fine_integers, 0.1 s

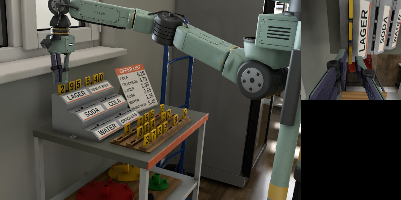R 859 184 191, 0 0 -100, -98 -17 0, 16. Base. Camera -98 968 485, 57 -77 -28, -80 -60 5
85945,18366,19108,24049,-20190,-25,1600,0,0,0

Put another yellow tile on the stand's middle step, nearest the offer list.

83777,17452,20508,24026,-20216,-50,1600,-5,-1,-1
